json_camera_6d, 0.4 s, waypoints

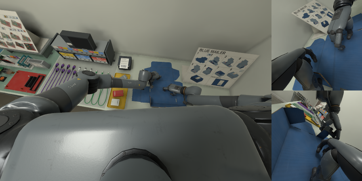R 286 14 812, -15 27 95, -81 -59 4, 30, tips 16 14 108, 27 77 109, 6 44 75, -13 40 67. L 162 -87 811, 5 32 95, -82 56 -14, 32, tips 16 -12 111, 27 -77 109, 6 -44 76, -13 -40 67. Base. Head -3 69. Camera 1568, 0 -37 -93
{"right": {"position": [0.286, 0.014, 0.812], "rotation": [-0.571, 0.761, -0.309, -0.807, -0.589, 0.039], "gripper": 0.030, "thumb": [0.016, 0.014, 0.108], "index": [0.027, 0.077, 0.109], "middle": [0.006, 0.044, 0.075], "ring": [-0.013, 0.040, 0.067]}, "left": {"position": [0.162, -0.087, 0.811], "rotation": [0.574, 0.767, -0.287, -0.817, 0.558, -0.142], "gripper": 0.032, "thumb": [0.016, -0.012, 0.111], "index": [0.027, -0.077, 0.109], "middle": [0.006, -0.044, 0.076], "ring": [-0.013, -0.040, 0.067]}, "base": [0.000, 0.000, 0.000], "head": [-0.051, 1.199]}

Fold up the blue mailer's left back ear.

{"right": {"position": [0.283, 0.022, 0.825], "rotation": [-0.574, 0.754, -0.320, -0.798, -0.603, 0.010], "gripper": 0.030, "thumb": [0.021, 0.014, 0.111], "index": [0.026, 0.077, 0.108], "middle": [0.006, 0.044, 0.074], "ring": [-0.013, 0.040, 0.067]}, "left": {"position": [0.195, -0.080, 0.840], "rotation": [0.586, 0.745, -0.320, -0.805, 0.580, -0.125], "gripper": 0.017, "thumb": [0.029, -0.024, 0.102], "index": [0.027, -0.077, 0.108], "middle": [0.006, -0.041, 0.074], "ring": [-0.013, -0.040, 0.066]}, "base": [0.000, 0.000, 0.000], "head": [-0.052, 1.199]}
